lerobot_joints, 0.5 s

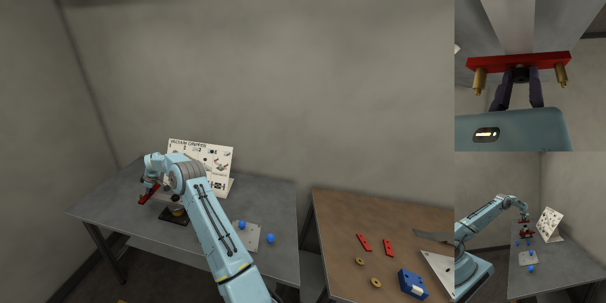R joints 9 62 16 54 -13 60 -68, 792 28 127, 25 28 -93, -74 68 0, 28. Torso joints 584. Base. Camera 11 128 747, 68 -54 -50, -62 -79 0
{"j1.pos": 8.6, "j2.pos": 62.2, "j3.pos": 16.1, "j4.pos": 53.6, "j5.pos": -12.6, "j6.pos": 59.7, "j7.pos": -67.9, "grip.pos": 39, "t1.pos": 584.4, "forward.pos": 0.0, "left.pos": 0.0, "turn_left.pos": 0.0}

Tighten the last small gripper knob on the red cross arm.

{"j1.pos": -6.1, "j2.pos": 58.8, "j3.pos": -7.1, "j4.pos": 59.5, "j5.pos": -5.5, "j6.pos": 47.1, "j7.pos": -12.4, "grip.pos": 0, "t1.pos": 584.1, "forward.pos": 0.1, "left.pos": 0.1, "turn_left.pos": 0.0}
